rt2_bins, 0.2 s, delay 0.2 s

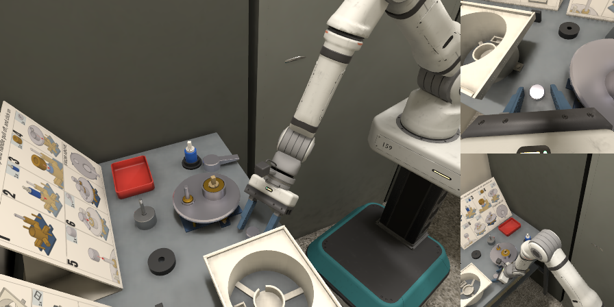R 660 -66 18, 67 14 -73, 21 -98 0, 54. Base. Camera 975 290 633, -46 -63 -63, -80 60 -3

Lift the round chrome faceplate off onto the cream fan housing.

0 128 128 150 128 128 128 130 128 128 128
